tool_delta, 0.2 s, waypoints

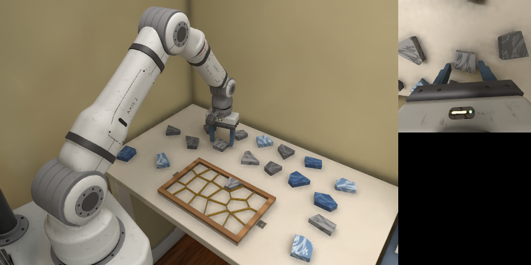R 66 703 953, 0 100 0, -91 0 41, 66. Camera 729, -1 57 82, 100 3 0

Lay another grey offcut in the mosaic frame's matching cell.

R500500500500500500460
